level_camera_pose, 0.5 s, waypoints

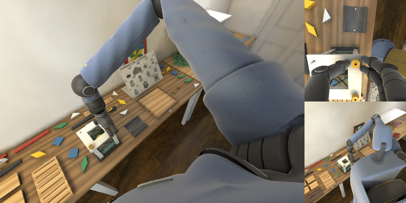R -252 693 353, 0 100 0, 69 0 -72, 27, tips 0 -25 177, 15 24 178, -15 24 178. Base. Camera 901, 0 77 64, 100 0 0
R437673338500600500569500428027t500500500i500500500m500500500 B500500500

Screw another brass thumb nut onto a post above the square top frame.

R437673338500600500599500517027m500499500
